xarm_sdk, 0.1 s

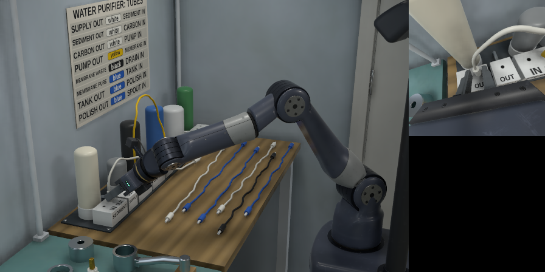R 682 335 873, 77 0 -64, 0 -100 0, 26. Base. Camera -53 1498 1526, 35 -87 -34, -93 -37 0
arm.set_servo_cartesian([681.7, 335.0, 873.1, -179.7, -50.4, -0.3])
arm.set_gripper_position(197)
base.move(0.0, 0.0, 0.0)

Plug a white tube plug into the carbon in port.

arm.set_servo_cartesian([675.6, 334.4, 875.8, -179.7, -50.4, -0.3])
base.move(0.2, 0.0, 0.0)
